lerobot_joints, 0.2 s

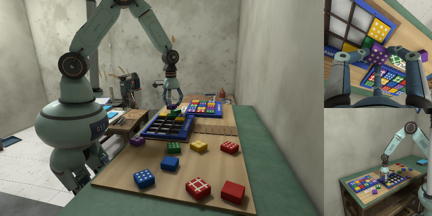R joints -30 28 114 -7 32 -54, 375 225 90, 0 0 -100, 1 100 0, 48, tips 0 -30 145, 29 15 146, -29 15 146. Torso joints 284. Base. Camera 600 -721 366, -27 92 -29, 96 27 -5
{"j1.pos": -29.8, "j2.pos": 28.3, "j3.pos": 113.9, "j4.pos": -7.2, "j5.pos": 31.6, "j6.pos": -53.6, "grip.pos": 34, "thumb_x.pos": 0.0, "thumb_y.pos": -29.9, "thumb_z.pos": 145.3, "index_x.pos": 29.3, "index_y.pos": 15.3, "index_z.pos": 146.0, "middle_x.pos": -29.0, "middle_y.pos": 15.3, "middle_z.pos": 146.1, "t1.pos": 283.9, "forward.pos": 0.0, "left.pos": 0.0, "turn_left.pos": 0.0}

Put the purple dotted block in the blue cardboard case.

{"j1.pos": -24.1, "j2.pos": 26.7, "j3.pos": 117.6, "j4.pos": -6.3, "j5.pos": 29.1, "j6.pos": -60.4, "grip.pos": 23, "thumb_x.pos": 0.0, "thumb_y.pos": -18.3, "thumb_z.pos": 141.5, "index_x.pos": 9.3, "index_y.pos": 7.3, "index_z.pos": 138.0, "middle_x.pos": -9.0, "middle_y.pos": 7.3, "middle_z.pos": 138.1, "t1.pos": 284.0, "forward.pos": 0.0, "left.pos": 0.0, "turn_left.pos": 0.0}
